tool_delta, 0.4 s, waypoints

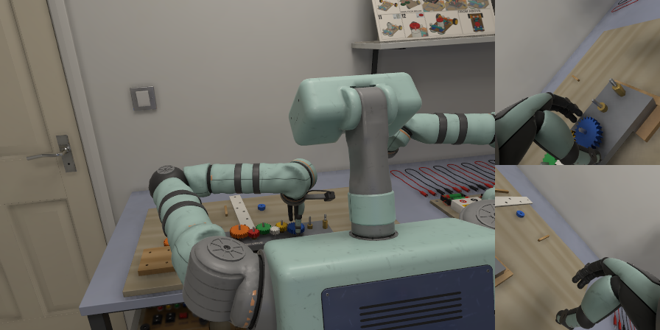R 309 393 848, 0 100 0, -13 0 99, 46, tips 13 10 105, 20 69 105, 6 69 106. L 102 475 784, 0 100 0, 3 0 -100, 53, tips 13 -5 104, 20 -72 106, 5 -71 105. Base. Camera 1382, -2 36 93, 100 6 0

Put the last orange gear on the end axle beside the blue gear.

R500500500500500500501t500500500i500500500m500500500 L446492455500500521512t500506500i500494500m500493500 B500500500
